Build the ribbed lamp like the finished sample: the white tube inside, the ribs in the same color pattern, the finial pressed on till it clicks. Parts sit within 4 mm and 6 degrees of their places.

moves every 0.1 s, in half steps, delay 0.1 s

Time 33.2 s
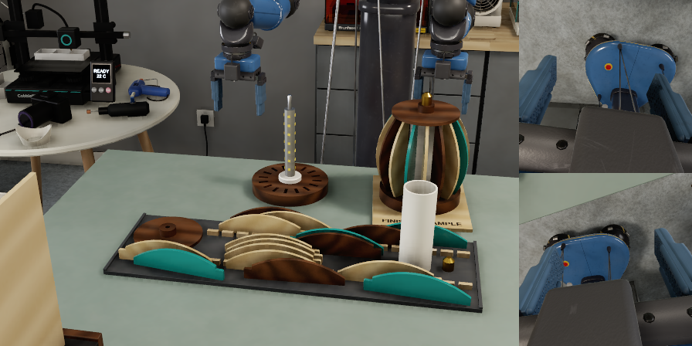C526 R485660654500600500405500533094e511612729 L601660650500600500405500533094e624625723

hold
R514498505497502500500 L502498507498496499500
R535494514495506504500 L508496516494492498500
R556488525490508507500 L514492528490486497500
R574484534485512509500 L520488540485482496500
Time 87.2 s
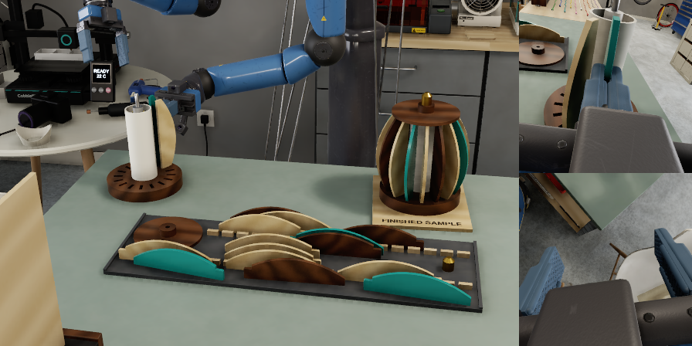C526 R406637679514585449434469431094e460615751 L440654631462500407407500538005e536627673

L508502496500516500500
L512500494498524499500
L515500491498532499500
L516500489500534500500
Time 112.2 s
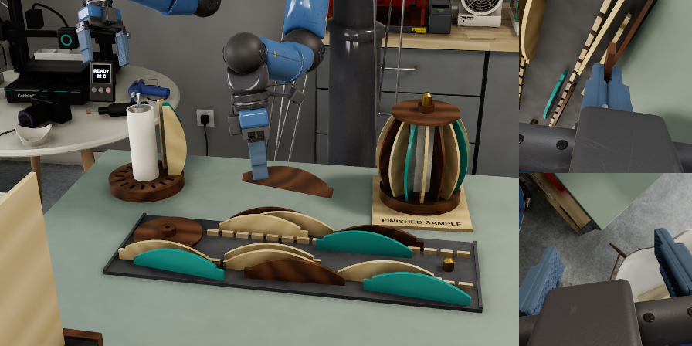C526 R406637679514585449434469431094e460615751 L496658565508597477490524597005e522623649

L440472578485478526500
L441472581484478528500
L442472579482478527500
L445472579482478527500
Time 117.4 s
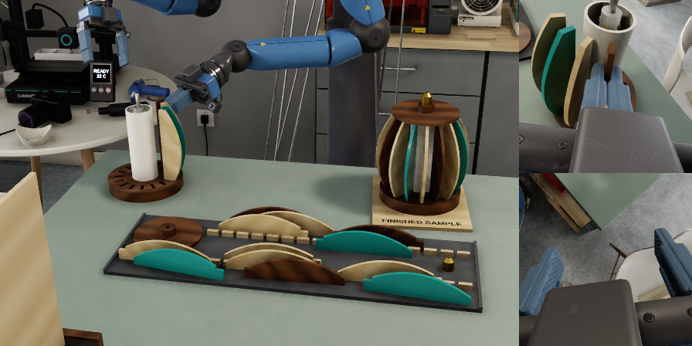C526 R406637679514585449434469431094e460615751 L445649627431533435431500573005e563621679

L500500500500504500500
hold
L500500500
hold
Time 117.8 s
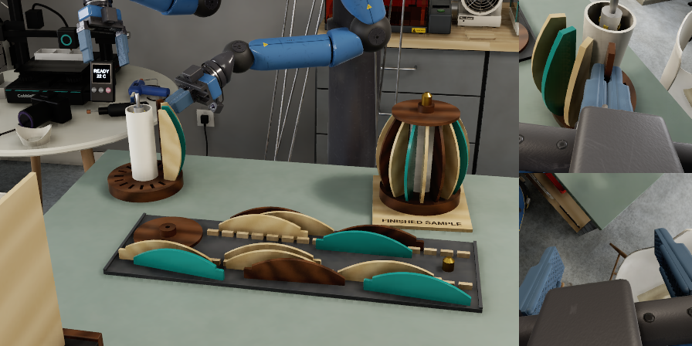C526 R406637679514585449434469431094e460615751 L445649627431534436432500574005e563621680

hold
hold
hold
L500500500498502499512
hold
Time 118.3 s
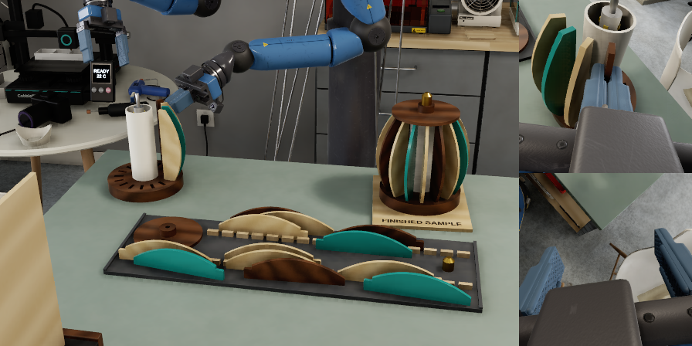C526 R406637679514585449434469431094e460615751 L445649627431534436432500574005e563621680

hold
hold
hold
hold
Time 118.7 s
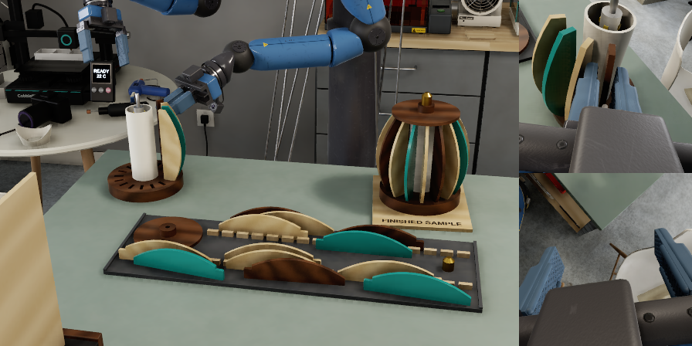C526 R406637679514585449434469431094e460615751 L445649626430534437433500574017e563621680

L508494509
L523486520
L537478524503496500483
L548472519509490502500
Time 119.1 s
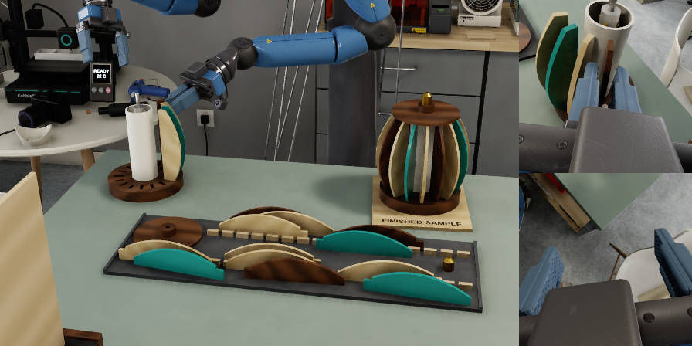C526 R406637679515585449434469431094e460615751 L448648629431534437433500574017e566620680

L549472502514482501500
L543476480517474501500
L532480464519468502500
L526484459522466501500
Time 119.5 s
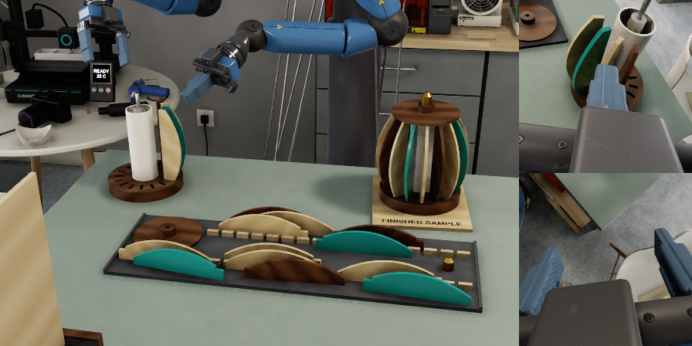C526 R407637679514585449434469431094e460615751 L458642628441541431422492562000e572617678

L521488456522468501500
L518492453520468503500
L515494454520468503500
L514496453520468503500
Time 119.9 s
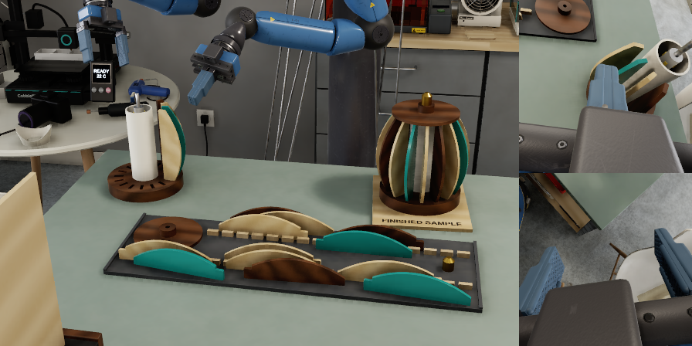C526 R406637679514585449434469431094e460615751 L463640618458552426410482539000e565620682

L514500453520468503500
L512504451520468503500
L513506450520468503500
L518510451520468503500
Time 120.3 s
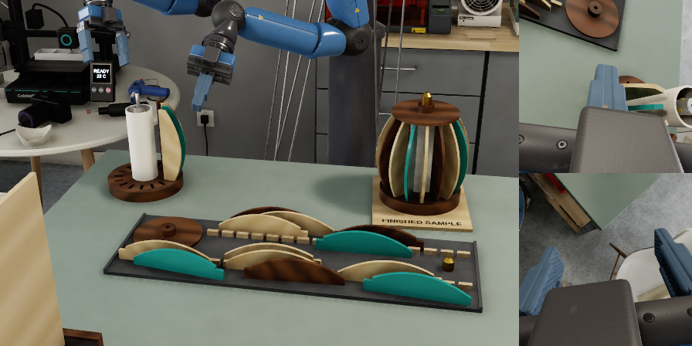C526 R406637679514585449434469431094e460615751 L465640607474563427404475513000e553624682

L524512453520468503500
L531514453521468506500
L538516454521470506500
L544518453521470506500
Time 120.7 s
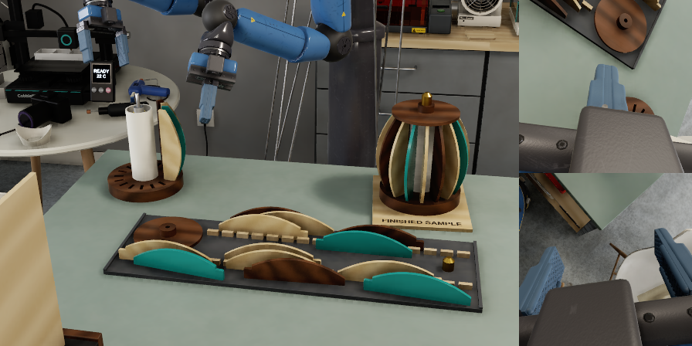C526 R406637679514585449434469431094e460615751 L471643597489574433405472485000e541626679

L548520454520468507500
L554522456521468509500
L557524458521470509500
L560524458520470507500
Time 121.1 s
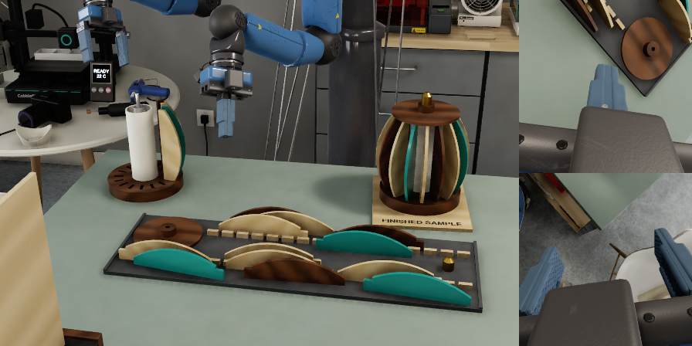C526 R406637679514585449434469431094e460615751 L482648586499583445414471458000e534627675

L562524459520470507500
L562524462521470509500
L562524462521468509500
L564524463520468507500
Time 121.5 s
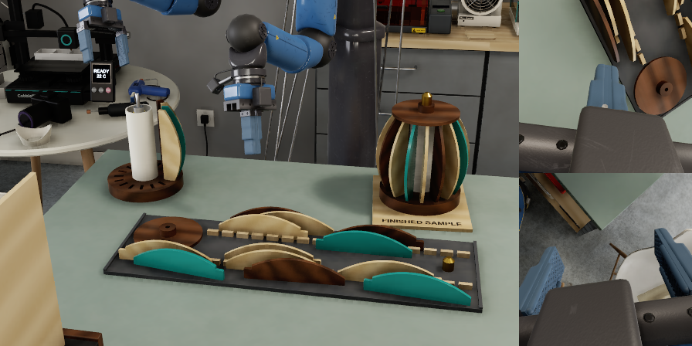C526 R406637679514585449434469431094e460615751 L496654577504591459428474435000e530627669

L565524464520470507500
L565524464521470509500
L564524466521470509500
L563522467520470507500
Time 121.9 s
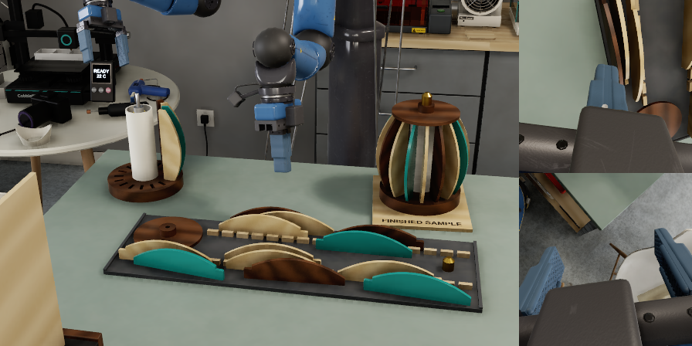C526 R406637679514585449434469431094e460615751 L510659569505597475447482417000e528625659

L562522469520470507500
L560524471520470507500
L555526474520472507500
L546526480518474506500
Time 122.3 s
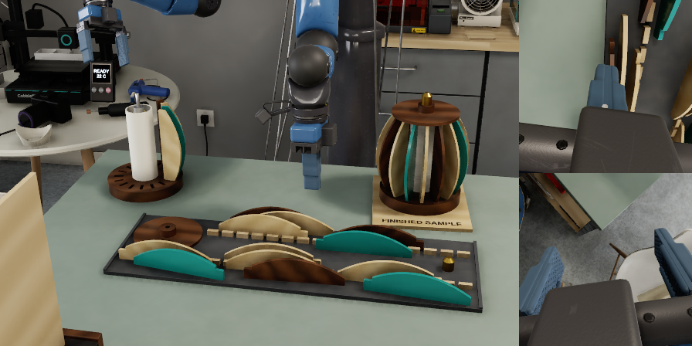C526 R406637679514585449434469431094e460615751 L524665562503600492469493405000e529623647

L533526487512482504500
L518530493506490502500
L505524496
L500510500
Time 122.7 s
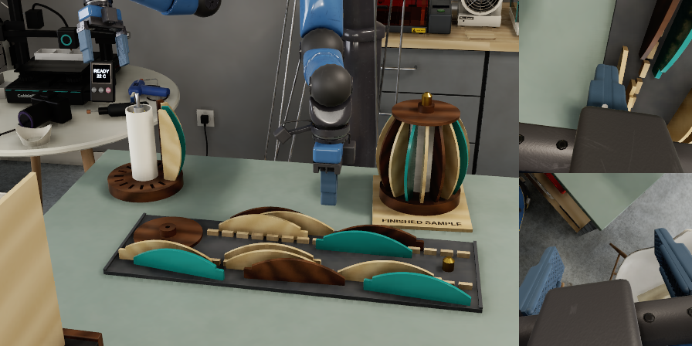C526 R406637679514585449434469431094e460615751 L530671560500600501480501402000e532620639

hold
hold
hold
L500520500
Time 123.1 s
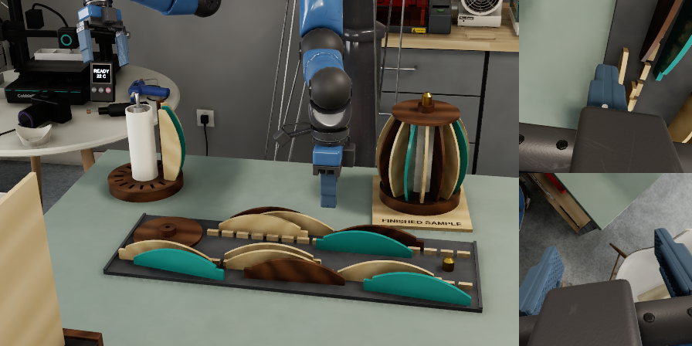C526 R406637679514585449434469431094e460615751 L530672560500600500480500402000e532620639

L500540500
L502546501
L500542500
L497530500
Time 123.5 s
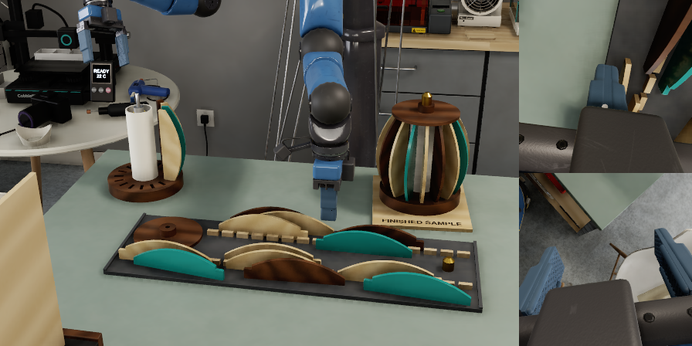C526 R406637679514585449434469431094e460615751 L530680560500600500480500402000e532620640

L494516501
L490506503
L484502505
L476500505
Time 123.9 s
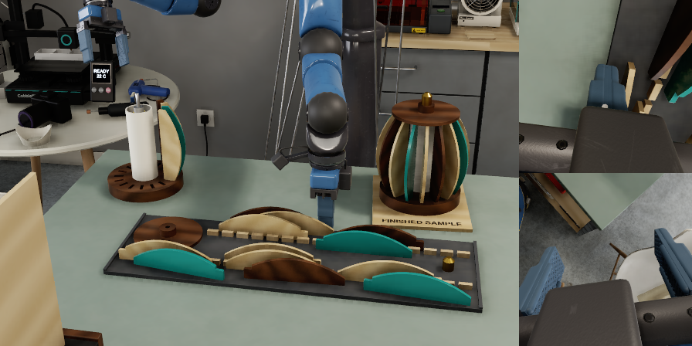C526 R406637679514585449434469431094e460615751 L528684560501600500480500402000e531620640

L474500505
hold
L494498501
L500498500
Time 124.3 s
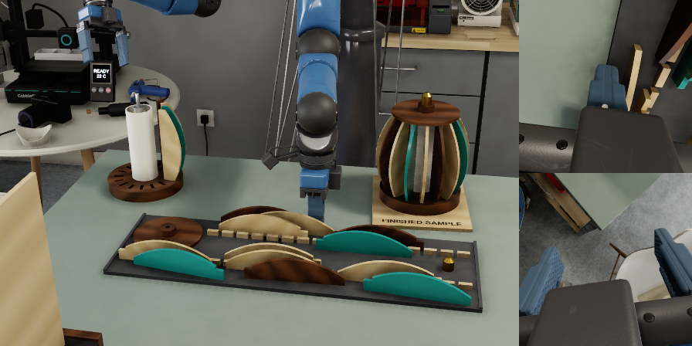C526 R406637679514585449434469431094e460615751 L524684561501600500480500402000e530620641

hold
hold
hold
L503480500
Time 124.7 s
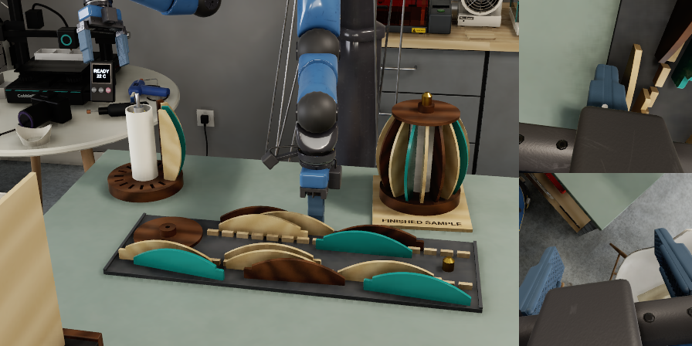C526 R406637679514585449434469431094e460615751 L524684561500600500480500402000e530620641

L506456499500500500517
L506434499
L502426497
L499450479499502502500
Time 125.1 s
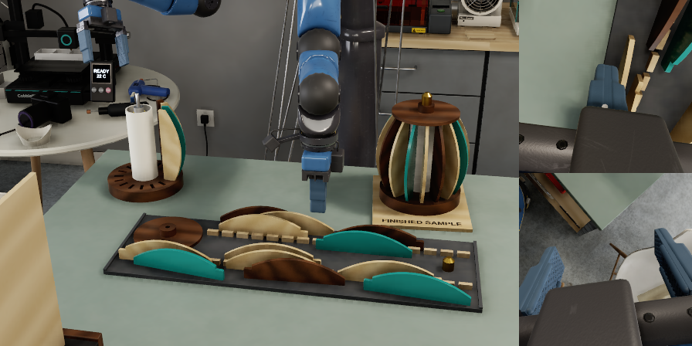C526 R406637679514585449434469431094e460615751 L525673561500600500480500402000e530620641

L498486466
L499512474502502501500
L499524489
L500518497
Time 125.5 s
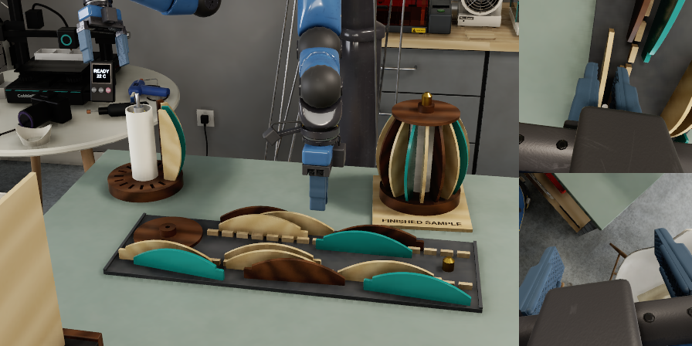C526 R406637679514585449434469431094e460615751 L525671556499600500479500402017e530618635

hold
L500498503
hold
hold
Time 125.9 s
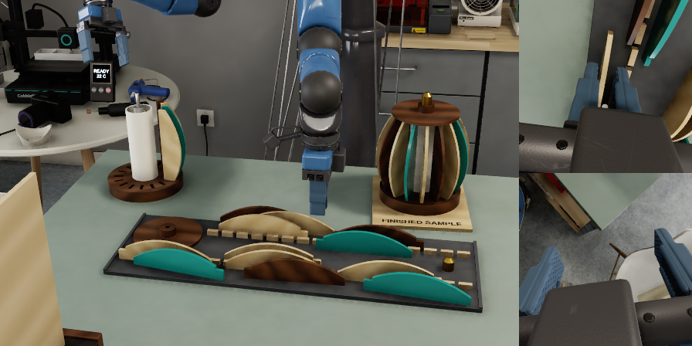C526 R406637679514585449434469431094e460615751 L525672555499600500479500402017e530618635

hold
L500522500
L500544500
L500546500
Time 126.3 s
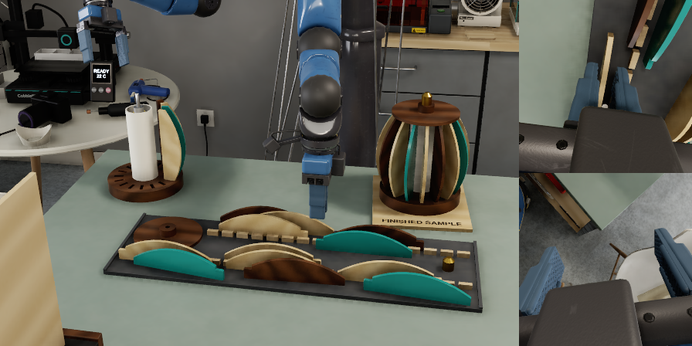C526 R406637679514585449434469431094e460615751 L525676555499600500479500402017e530618635

L501536498498500499500
L501522498
hold
hold
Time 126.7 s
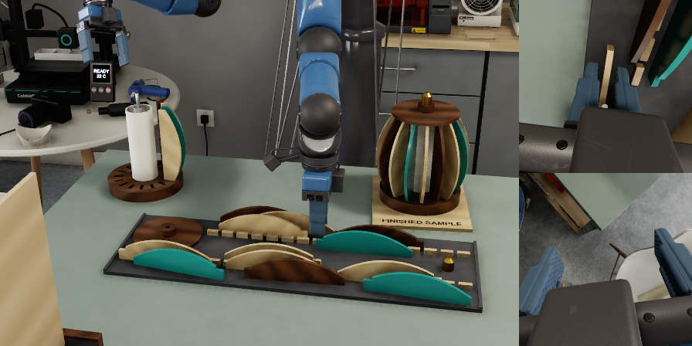C526 R406637679514585449434469431094e460615751 L525682555500600500479500402017e530618635

L499498502500500500483
hold
hold
hold
hold
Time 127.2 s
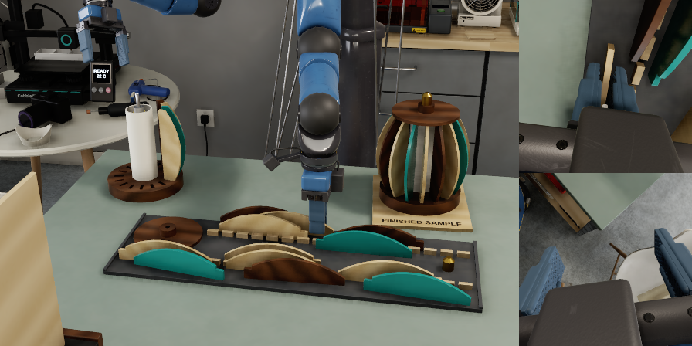C526 R406637679514585449434469431094e460615751 L524682555500600500479500402006e530618635

hold
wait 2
L502476501
L499450502
L492436507495504496500
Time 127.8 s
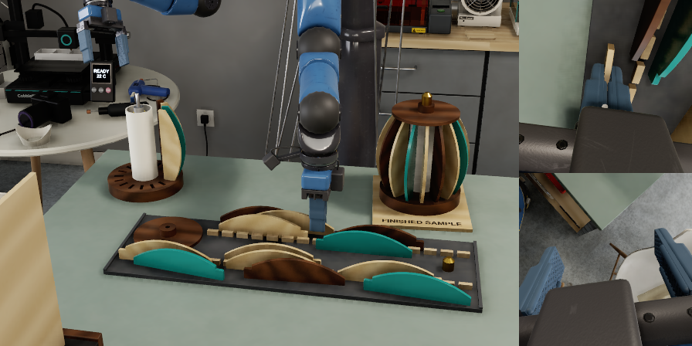C526 R406637679514585449434469431094e460615751 L525680555500600500479500402005e530618635

L482432517490510493500
L470446530484516488500
L457464540479520484500
L451474548478522483500
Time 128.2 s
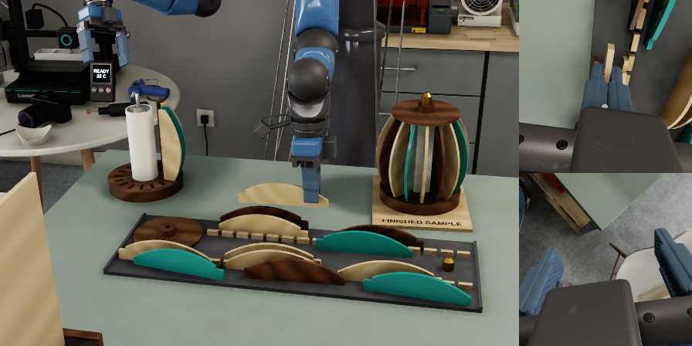C526 R407637679514585449434469431094e460615751 L521667559505600492472494404005e528621642

L448476551477524485500
L448478551477524485500
L448478551477524485500
L450478552477524485500
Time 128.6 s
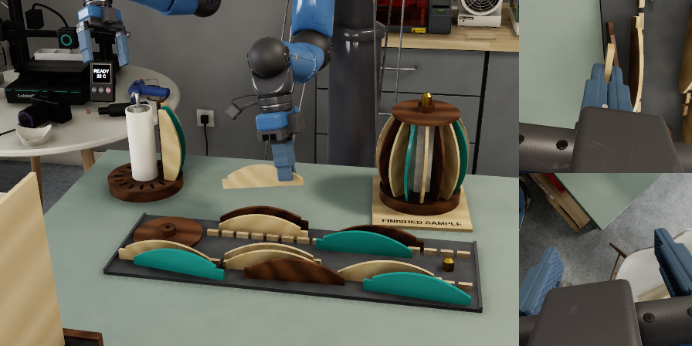C526 R406637679514585449434469431094e460615751 L509661570514595472454482413005e527625659

L450478552477524485500
L450478552477522485500
L450478555477522485500
L452478556475524486500
